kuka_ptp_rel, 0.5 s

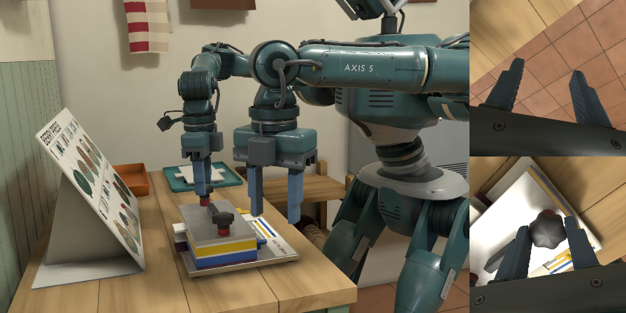R joints 100 15 -105 71 -76 81 -80, 540 -59 109, -1 1 -100, -72 -69 0, 36. L joints 96 32 -91 60 94 -94 -130, 595 248 155, 0 -1 -100, -37 93 -1, 50. Torso joints 353. Base. Camera 977 726 381, -54 -81 -23, -83 56 -4

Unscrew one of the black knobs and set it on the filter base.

R: PTP_REL {A1 -2.35, A2 0.57, A3 3.90, A4 0.02, A5 -3.24, A6 2.23, A7 -58.53}
R: GRIP(0.0)
L: PTP_REL {A1 -0.05, A2 0.04, A3 -0.01, A4 0.08, A5 -0.02, A6 0.06, A7 0.03}
